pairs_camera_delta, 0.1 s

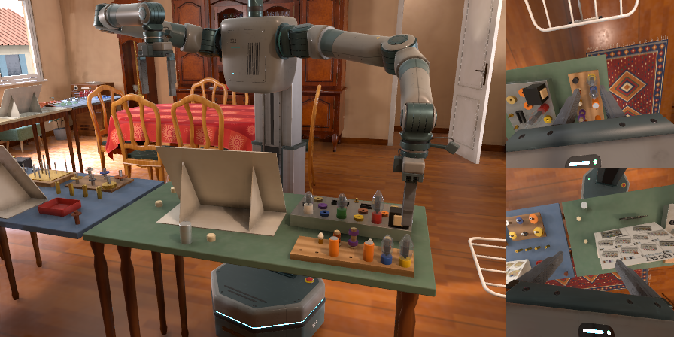R -334 -274 1463, 2 96 30, 81 16 -56, 128. L 399 125 1067, 1 95 31, -33 29 -90, 48. Base. Camera 1394, -2 -96 -29

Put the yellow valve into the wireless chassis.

R: position x=+0 y=+0 z=+0 | L: position x=+3 y=+21 z=-4 rotation rx=-0.7 ry=+0.0 rz=-0.6 | base forward=+0 left=+0 turn_left=+0.0
